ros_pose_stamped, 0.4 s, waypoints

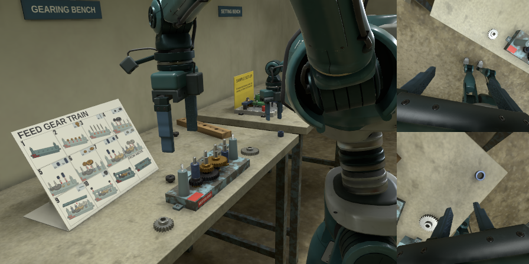R 247 -583 112, 0 1 -100, -83 -56 0, 43. L 324 261 307, 0 0 -100, 0 -100 0, 110. Base. Camera 97 792 492, 32 -90 -30, -94 -32 -6
right_pose: {position: {x: 0.2469, y: -0.5829, z: 0.1122}, orientation: {x: -0.884, y: 0.468, z: 0.003, w: 0.002}}
right_gripper: {position: 0.0432}
left_pose: {position: {x: 0.3243, y: 0.2613, z: 0.3070}, orientation: {x: 1.000, y: 0.000, z: 0.000, w: 0.000}}
left_gripper: {position: 0.1100}
base: {forward: 0.0000, left: 0.0000, turn_left: 0.000}

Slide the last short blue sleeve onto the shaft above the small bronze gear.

right_pose: {position: {x: 0.2244, y: -0.6519, z: 0.0759}, orientation: {x: -0.884, y: 0.468, z: 0.001, w: -0.001}}
left_pose: {position: {x: 0.3243, y: 0.2612, z: 0.3071}, orientation: {x: 1.000, y: 0.000, z: 0.000, w: 0.000}}
base: {forward: 0.0000, left: -0.0001, turn_left: 0.000}
